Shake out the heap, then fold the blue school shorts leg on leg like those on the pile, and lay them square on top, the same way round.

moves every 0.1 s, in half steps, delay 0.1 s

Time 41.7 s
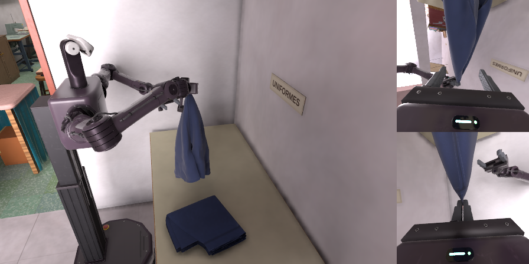C532 R486612535513534593401500514002e424601413 L462655573557505418582500557080e350629652

R496496499
hold
L496496499
hold
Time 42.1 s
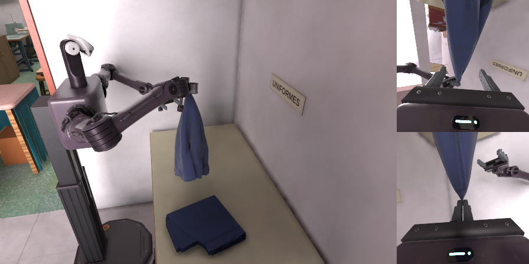C532 R486612535513534593401500514002e424601413 L462655573557505418582500557080e350629652

hold
hold
hold
hold
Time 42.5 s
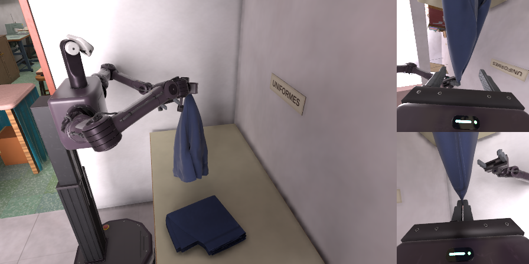C532 R486612535513534593401500514002e424601413 L462654573557505418582500557080e349629652

hold
hold
hold
hold
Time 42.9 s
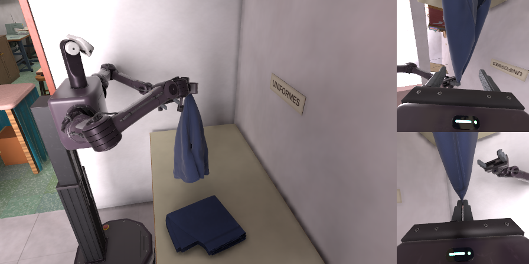C532 R486612535513534593401499514002e424601413 L462654573557505418582500557080e349629652

hold
hold
hold
hold
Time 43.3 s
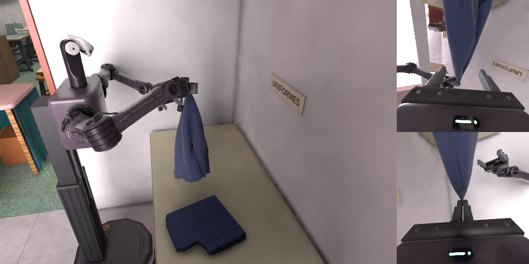C532 R486612535513534593401500514002e424601413 L462654573557505418582500557080e349629652

hold
hold
hold
hold
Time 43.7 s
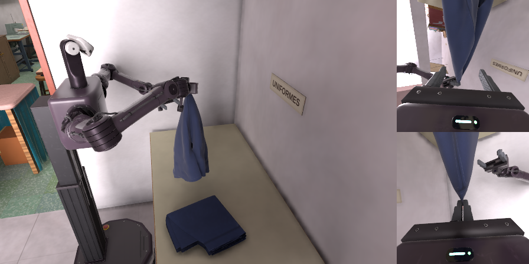C532 R486612535513534593401500514002e424601413 L462654573557505418582500557080e349629652

hold
hold
hold
hold
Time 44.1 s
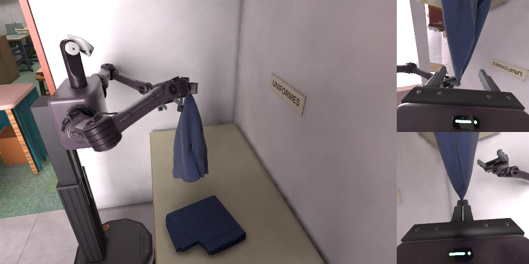C532 R486612535513534593401499514002e424601413 L462654573557505418582500557080e349629652

hold
hold
hold
hold
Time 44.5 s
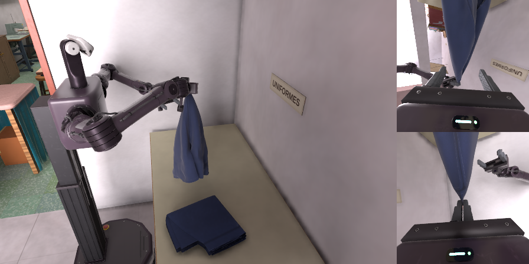C532 R486612535513534593401499514002e424601413 L462654573557505418582500557080e349629652

hold
hold
hold
hold
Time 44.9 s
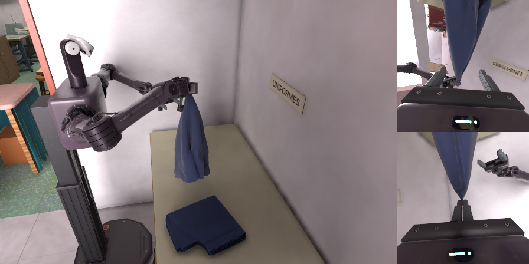C532 R486612535513534593401500514002e424601413 L462654573557505418582500557080e349629652

hold
hold
hold
hold
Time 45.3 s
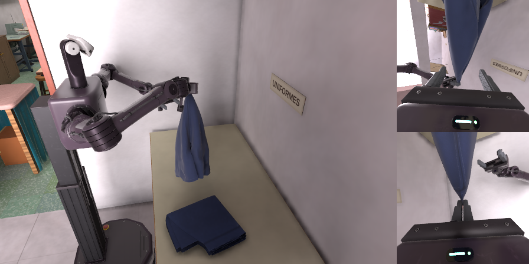C532 R486612535513534593401500514002e424601413 L462654573557505418582500557080e349629652

hold
hold
hold
hold
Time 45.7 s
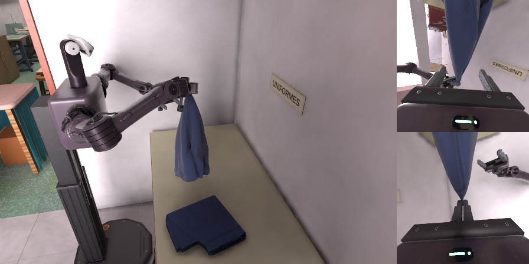C532 R486612535513534593401500514002e424601413 L462654573557505418582500557080e349629652

hold
hold
hold
hold
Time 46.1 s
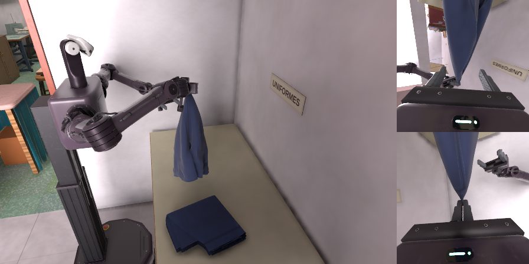C532 R486612535513534593401499514002e424601413 L462654573557505418582500557080e349629652

hold
R494498498500496494500 L497500497
R494498498499494487500 L499502498500502500497
R494496498501490482500 L499502498
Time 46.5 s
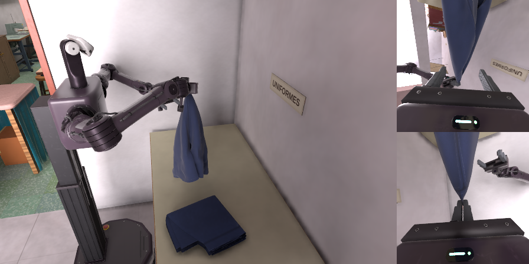C532 R486612535512534593401501513002e424601413 L462654573557505418582500557080e349629652

R492496498502488478500 L499500498501504498500
R492498498503486476500 L499502498
R490496497503484476500 L499502496500504500497
R490496497503484474500 L499502496
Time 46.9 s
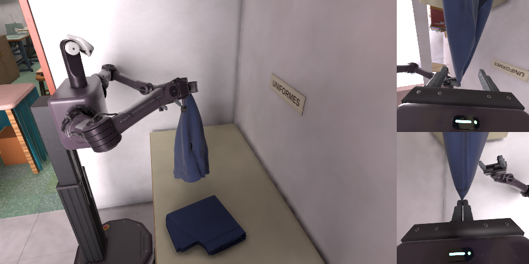C532 R485612535509532594402517504002e424601413 L462655573555505416584500555077e351630652

R492498498503484474500 L499502498500504500500
R492498498501484473500 L499504498
R490496497501484473500 L499502498500504500497
R490496497503484474500e503492505 L499502496500504500500
